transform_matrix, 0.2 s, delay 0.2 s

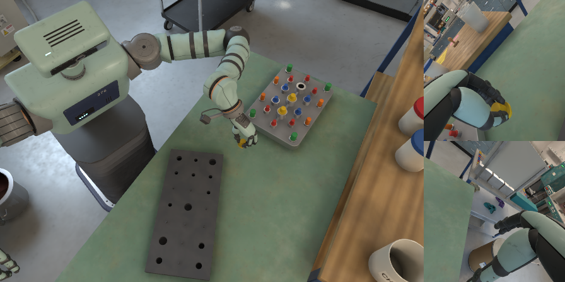R 508 -324 334, 0 0 -100, 98 -21 0, 81, tips 13 -10 103, 18 89 104, 3 90 105. L 573 261 122, 0 -1 -100, -96 -27 0, 10, tips 12 -27 104, 20 -47 105, 5 -51 105. Base. Camera 845 -125 908, -37 35 -86, 68 74 1
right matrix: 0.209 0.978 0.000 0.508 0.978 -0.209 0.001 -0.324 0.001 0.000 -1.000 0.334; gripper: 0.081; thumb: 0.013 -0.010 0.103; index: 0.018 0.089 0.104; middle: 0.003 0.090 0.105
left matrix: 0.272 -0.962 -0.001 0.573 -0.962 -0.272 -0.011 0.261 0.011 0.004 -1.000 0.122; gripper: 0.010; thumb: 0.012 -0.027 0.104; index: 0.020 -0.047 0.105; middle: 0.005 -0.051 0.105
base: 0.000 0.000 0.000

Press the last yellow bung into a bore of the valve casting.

left matrix: 0.433 -0.901 0.000 0.560 -0.901 -0.433 -0.004 0.364 0.004 0.001 -1.000 0.121; gripper: 0.000; thumb: 0.012 -0.039 0.100; index: 0.019 -0.043 0.103; middle: 0.005 -0.044 0.102
